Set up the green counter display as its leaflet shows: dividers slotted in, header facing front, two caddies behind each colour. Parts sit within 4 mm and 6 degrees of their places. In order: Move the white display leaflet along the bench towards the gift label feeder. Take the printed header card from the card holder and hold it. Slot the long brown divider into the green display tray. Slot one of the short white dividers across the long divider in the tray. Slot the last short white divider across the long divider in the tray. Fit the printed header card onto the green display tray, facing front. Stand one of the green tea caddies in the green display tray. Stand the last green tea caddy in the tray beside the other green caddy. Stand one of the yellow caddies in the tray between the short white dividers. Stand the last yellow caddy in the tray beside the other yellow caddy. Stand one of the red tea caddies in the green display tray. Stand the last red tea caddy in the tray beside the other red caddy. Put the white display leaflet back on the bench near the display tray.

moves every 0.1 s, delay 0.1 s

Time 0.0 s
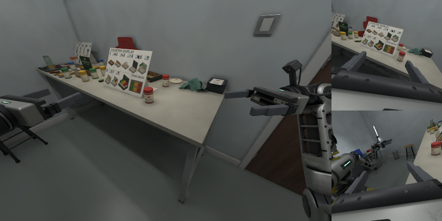C535 R549540317400507495496515599110e599587269 L419539328518507598598503482110e413599242

hold
R500499500 L500498500
R500495500e500495500 L500495500e500495500
R500489500e500489500 L500489500e501489499
R500484500e500484499 L500484500e501484499
R500480500e500481500 L500480500e500481500
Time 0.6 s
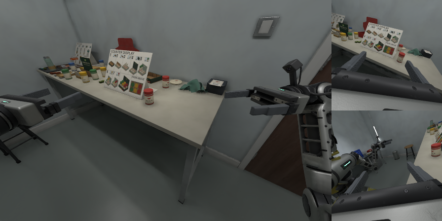C535 R549540317400507495496515599110e599587269 L419539329518507598598503482110e413599242

R500476500e501478502 L500476500e498478503
R500475500e501478502 L500475500e497477504
R500479500e500479501 L500479500e499479501
R500481500e500480499 L500481500e500480499
R500481500e500480499 L500481500e500480499
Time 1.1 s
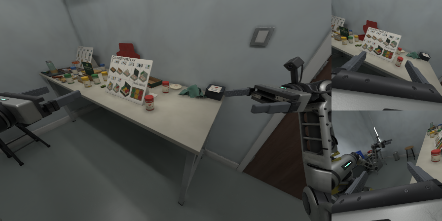C535 R549538317400507495496515599110e599586270 L419537329518507598598503482110e412599243

R500479500e500480500 L500480500e500480500
R500479500e500480501 L500479500e500480501
R500480500e500480500 L500480500e500480500
R500480500e500480500 L500480500e500480499
R500480500e500480500 L500480500e500480500
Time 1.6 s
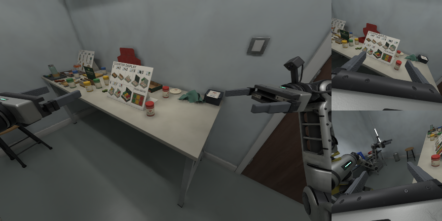C535 R549538317400507495496515599110e599586270 L419537329518507598598503482110e412598243

R500481500e500481499 L500481500e501481500
R500481500e500481499 L500481500e501481500
R500480500e500480500 L500480500e500480499
R500481500e500480500 L500480500e500480499
R500481500e500480500 L500481500e500480499
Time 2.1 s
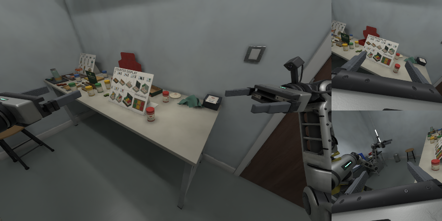C535 R549538317400507495496515599110e599587270 L419537329518507598598503482110e412600243

R500481500e500481500 L500481500e501481499
R500479500e500480500 L500480500e500480500
R500480500e500480500 L500480500e500480500
R500482500e499481499 L500482500e501481498
R500487500e498483497 L500486500e504484494
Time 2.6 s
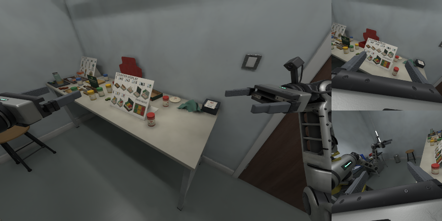C535 R549539317400507495496515599110e599586270 L419538329518507598598503482110e413599243

R500492500e499489497 L500491500e503489496
hold
R500499500
hold
hold
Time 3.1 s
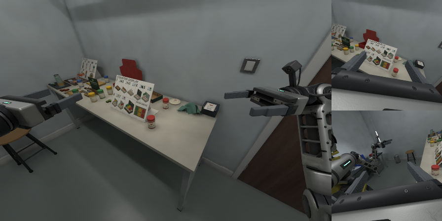C535 R549540317400507495496515599110e599587269 L419539329518507598598503482110e413599242

hold
B500500501
B500500507
B500500519
L499500499 B500500532
R499500501 B500500544
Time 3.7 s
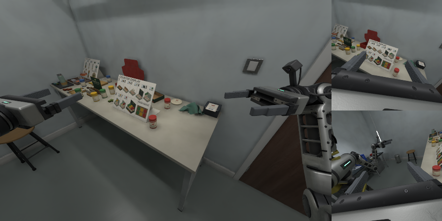C535 R549540317400507495496515599110e598587271 L419539329518507598598503482110e413599240

B500500555
R499500500 L499500500 B500500564
R499499500 B500500569
B500500572
B500500573
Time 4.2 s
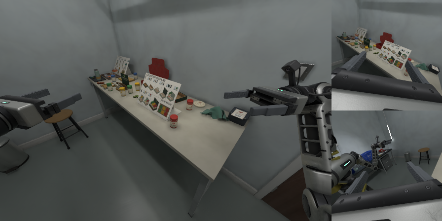C535 R549540317400507495496515599110e597587272 L418539328518507598598503482110e412599239

R500500500 B500500571
B500500566
B500500559
B500500550
B500500539
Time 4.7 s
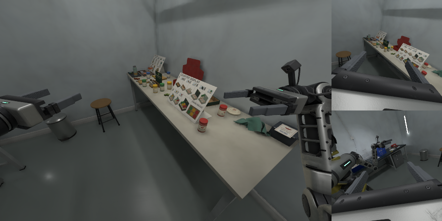C535 R549540317400507495496515599110e599587269 L418539328518507598598503482110e413599242

R501500499 B500500527
B500500514
R502500500 L502500501 B503500503
B510500499
B520500499
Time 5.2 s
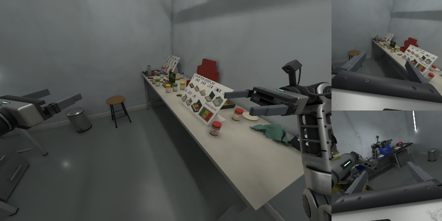C534 R549540317400507495496515599110e599587270 L419539329518507598598503482110e413600242

B531500500
B540500500
B548500500
B555500500
B560500501
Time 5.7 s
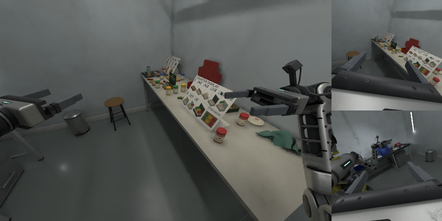C534 R549540317400507495496515599110e598587273 L419539329518507598598503482110e413600245

B563500501
B565500500
B566500500
R500500500 B565500500
B562500500
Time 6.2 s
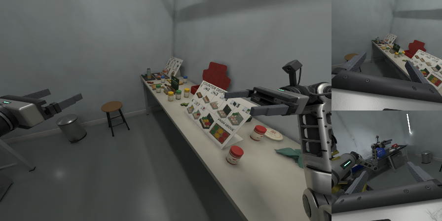C535 R549540317400507495496515599110e598587273 L419539329518507598598503482110e413599245

L500499499 B558500500
B553500500
B546500500
B538500500
B529500500
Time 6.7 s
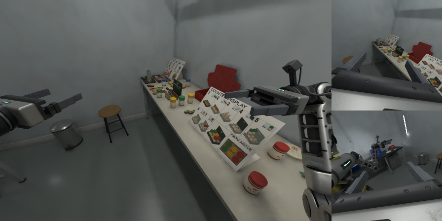C535 R549540317400507495496516599110e599587271 L419539328518507598598503482110e413599243

B519500500
B509500500
B504500495
B507500484
B515500470
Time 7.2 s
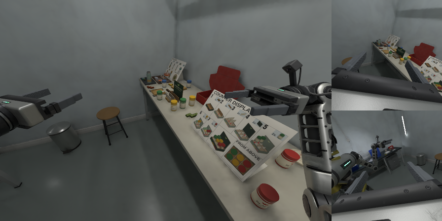C534 R549540317400507495496515599110e599587269 L419539329518507598598503482110e413599244

L501501503 B523499456
R501501501 B530498445
B534498437
L501500501 B537498431
B537498428
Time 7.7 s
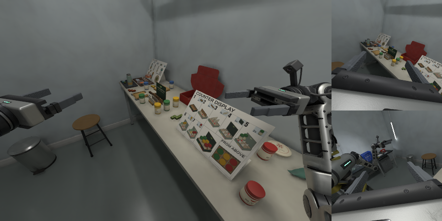C535 R550540317400507495496515599110e599587269 L419539329518507598598503482110e413599242

B537498429
B535498433
B531498440
B526498449
B520499461
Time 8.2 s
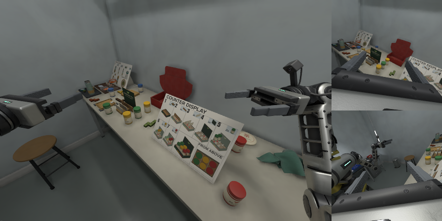C535 R550540317400507495496516599110e600587268 L419539329518507598598503482110e414599245

B514500474
L499500498 B506500489
R498499500 L498500498
hold
hold
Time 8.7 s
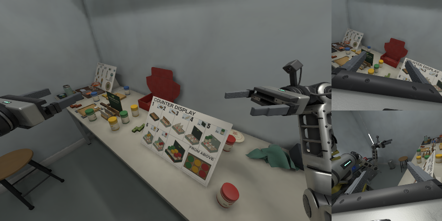C535 R549540317400507495496515599110e599587269 L419539329518507598598503482110e413599242

hold
hold
hold
R498503505498501498460
R496506512496502496460
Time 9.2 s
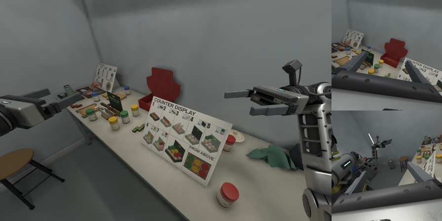C535 R549540318400508495496516599110e599587269 L419539329518507598598503482110e413599242

R492510521494504492463
R489514529491505489500
R488516533490506488500
R488517535489507487500
R488518535489507487500
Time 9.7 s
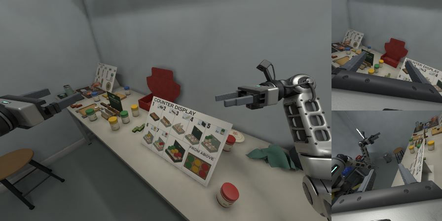C535 R543548334404528501510532594065e601579277 L419539329518507598598503482110e413599242

R488518535489507487500
R488518535489507486500
R488517535489507486500e486483526
R488517535489508487500e482483526
R488517535489507487500e480481526
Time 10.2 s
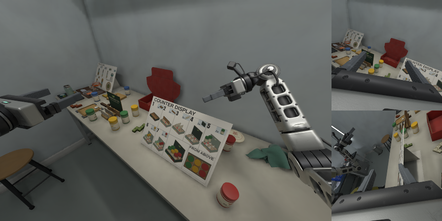C535 R537557351413550504530545585065e597570288 L419539329518507598598503482110e413599242

R489517533490507487500
R490515530490506488500
R492511522493505491500
R495507514496503494500
R498503507
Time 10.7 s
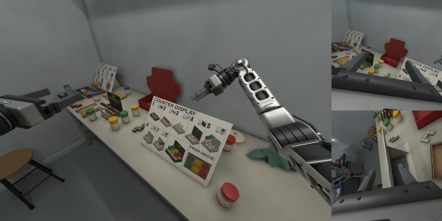C535 R532565366426567503548550572065e586560300 L419539329518507598598503482110e413599242

hold
hold
hold
R496503499500501500500
R492508497
R486513496500501500500
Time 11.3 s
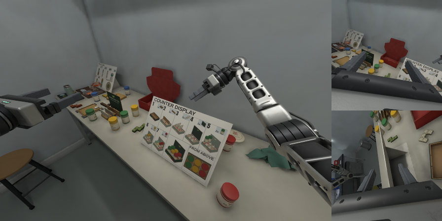C535 R531565367427568503549550571065e584559302 L419539329518507598598503482110e413599242

R482517495500502500500
R482519494500502500500
R484519495
R487518496499501500500
R489516496
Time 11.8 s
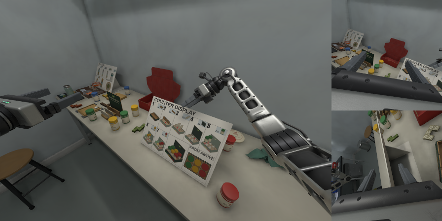C535 R521575364427568505551550570065e583567299 L419539329518507598598503482110e413599242

R492512497
R495508498
hold
hold
R500499500500500500460
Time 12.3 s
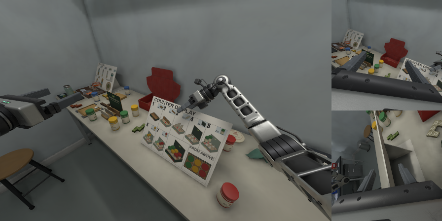C535 R518580363427568505552550569065e582569298 L419539329518507598598503482110e413599242

R500500500500500500460
R500500500500500500460
R500500501500500500476
hold
hold
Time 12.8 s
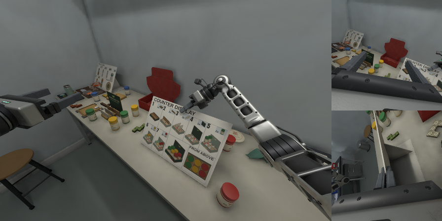C535 R518580363427568505552550569003e582569298 L419539329518507598598503482110e413599242

R500500499500500500500
hold
R500499500
hold
hold
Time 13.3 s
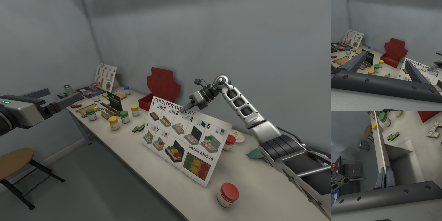C535 R518580363427568505551550570003e582570298 L419539329518507598598503482110e413599242

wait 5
R500497499
R500495500
R500491501500501500500
R498486502500503501500
R496478505500505501500
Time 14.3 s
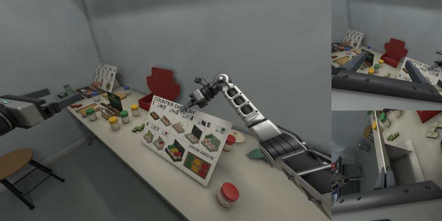C535 R518578363427569506553550569003e582568298 L419539329518507598598503482110e413599242

R494472510500507501500e491490509
R490467515499509500500
R487465518499510501500
R486464521500510501500
R485466522501510501500
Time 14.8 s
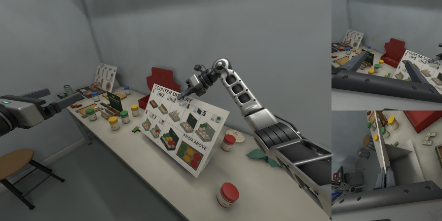C535 R514563369429568515561550561003e578561303 L419539329518507598598503482110e413599242

R486471519500509500500
R489477515500507500500
R493483510500505501500
R496490506500503501500
R499495503
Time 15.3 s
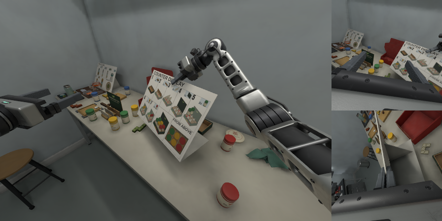C535 R507549379432568526570550551003e570550309 L419539329518507598598503482110e413599242

hold
hold
hold
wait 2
B498500495
B495500487
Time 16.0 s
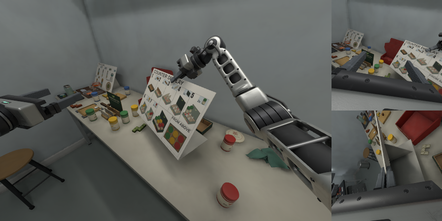C535 R507548380432568527570550551003e569549308 L419539329518507598598503482110e413599242

B492500477
B488500468
R501499499 L501500500 B485501460
B483501452
R501498499 B480501444
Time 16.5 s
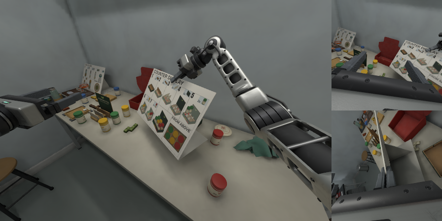C535 R507548380432568527570550551003e569549309 L419539329518507598598503482110e413599242

R502499500 L501499500 B478501438
B476501433
B474502428
R500499499499501500500 L500500500 B473502425
R500499499 B472502422
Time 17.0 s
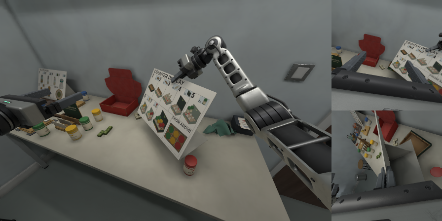C535 R507548380432568527570550550003e572549305 L419539329518507598598503482110e414599243

B472502421
R500499500500500501500 B472502421
B472502422
B472502424
R500499499 L500500499 B474502427
